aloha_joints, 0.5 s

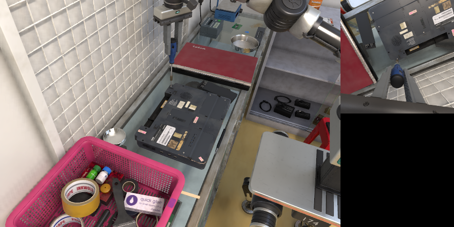R joints 12 69 67 26 -61 100 44, 699 4 210, -1 -1 -100, 52 85 -1, 31. Torso joints 313. Camera 364 818 724, 27 -67 -69, -91 -41 3
[0.206, 1.206, 1.172, 0.456, -1.066, 1.742, 0.767, 0.24, 0.313]

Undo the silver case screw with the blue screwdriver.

[0.209, 1.215, 1.185, 0.458, -1.075, 1.737, -0.437, 0.00, 0.312]
